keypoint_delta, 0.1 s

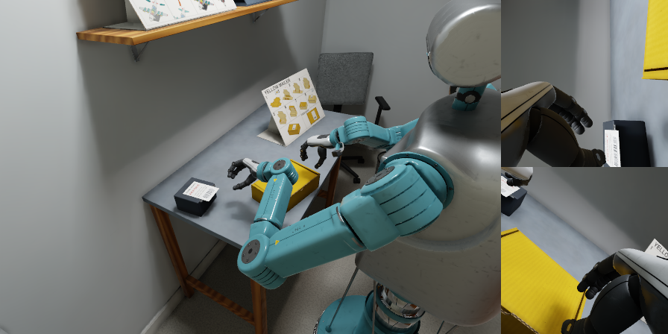R 195 585 808, -15 98 11, -68 -18 71, 42, tips 15 19 124, 21 75 126, 4 75 125. L -87 593 720, -74 67 1, 26 30 -92, 33, tips 15 -22 124, 21 -71 125, 4 -71 125. Base. Camera 734, -3 60 80, 100 5 0

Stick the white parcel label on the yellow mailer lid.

R500500500503501497497499503t500500500i500499499m500500500 L483505471500507540499481537t500499500i500501500m500500500
